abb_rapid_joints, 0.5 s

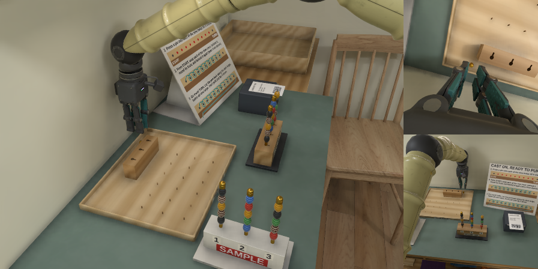R joints 114 -3 -3 55 5 -59 -7, 990 -197 881, 0 0 -100, -10 99 0, 20. Torso joints 602. Base. Camera 454 513 1443, 35 -75 -57, -91 -42 0
MoveAbsJ [114.0,-3.2,-3.1,55.1,4.9,-59.1,-6.7], vmax, fine, tool0;
g_MoveTo 20.0;
Set_torso [601.7];
Set_base [0.0,0.0,0.0];

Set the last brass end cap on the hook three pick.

MoveAbsJ [116.7,-2.8,-2.0,66.0,5.9,-38.2,-7.7], vmax, fine, tool0;
Set_base [0.0,0.1,0.0];
